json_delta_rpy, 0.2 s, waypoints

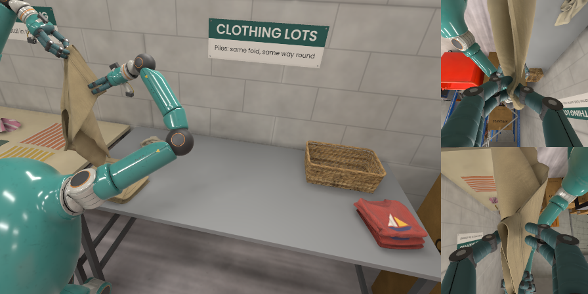R 395 -103 493, 1 90 -44, -100 1 -1, 32, tips 0 -25 146, 12 24 146, -12 24 147. L 395 -4 610, 2 -72 -70, 100 1 2, 0, tips 0 5 145, 12 -11 147, -12 -12 146. Base. Camera -439 -762 828, 84 17 -52, 22 -97 4

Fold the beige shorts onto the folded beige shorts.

{"right": {"position": {"x": -0.1, "y": 0.0, "z": 0.1}, "thumb": {"thumb_x": 0.0, "thumb_y": -0.5, "thumb_z": 0.1}, "index": {"index_x": 0.0, "index_y": -0.4, "index_z": -0.1}, "middle": {"middle_x": 0.0, "middle_y": -0.4, "middle_z": -0.1}}, "left": {"position": {"x": -0.2, "y": 0.2, "z": 0.6}, "thumb": {"thumb_x": 0.0, "thumb_y": -23.9, "thumb_z": -14.9}, "index": {"index_x": 0.0, "index_y": 22.3, "index_z": -10.9}, "middle": {"middle_x": 0.0, "middle_y": 20.0, "middle_z": -9.4}}, "base": {"forward": 0.0, "left": -0.1, "turn_left": 0.0}}
